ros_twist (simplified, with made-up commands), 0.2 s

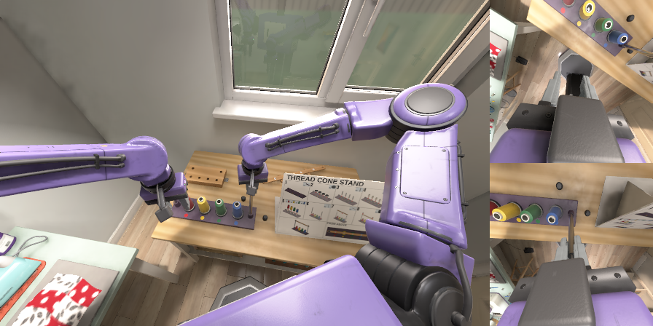R 424 -150 257, -1 0 -100, -21 -98 1, 13. L 389 93 342, 0 0 -100, -9 -100 0, 40. Base. Camera 124 -24 782, 62 -21 -76, -31 -95 0

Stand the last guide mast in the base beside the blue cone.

right_twist: {linear: {x: 0.000, y: 0.000, z: -0.064}, angular: {x: 0.00, y: 0.00, z: 0.00}}
right_gripper: {position: 0.000}
left_twist: {linear: {x: 0.000, y: 0.000, z: 0.000}, angular: {x: 0.00, y: 0.00, z: 0.00}}
left_gripper: {position: 0.040}
cmd_vel: {linear: {x: 0.000, y: 0.000}, angular: {z: 0.00}}
